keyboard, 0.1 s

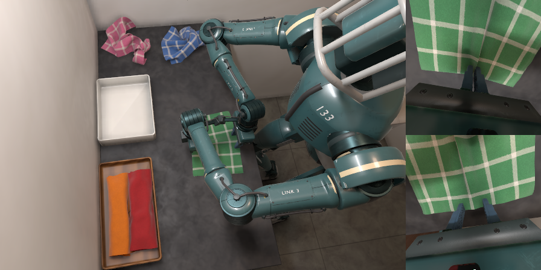R 185 1046 465, -9 100 -3, -19 1 98, 42. L 36 1048 440, 8 100 2, 17 1 -99, 5. Camera 1063, 5 91 42, 100 -6 0

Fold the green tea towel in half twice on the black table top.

-
